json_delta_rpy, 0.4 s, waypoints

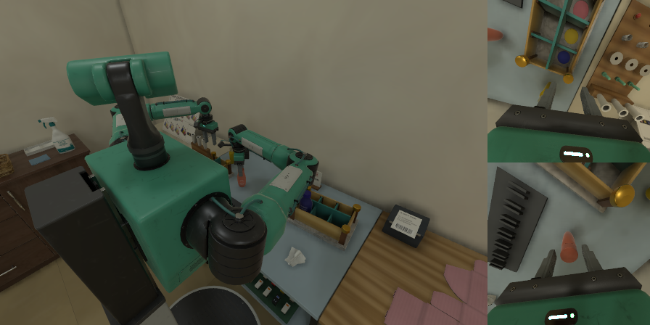R 519 211 109, 0 1 -100, 76 65 0, 52. L 537 464 180, 2 0 -100, -17 98 0, 49. Base. Camera -91 -458 772, 57 60 -56, 70 -71 -6

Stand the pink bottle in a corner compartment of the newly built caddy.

{"right": {"position": {"x": -0.1, "y": -0.1, "z": -1.7}, "rotation": {"roll": 0.0, "pitch": -0.1, "yaw": 0.0}, "grip": 0.11}, "left": {"position": {"x": -0.1, "y": -0.1, "z": 0.0}}}
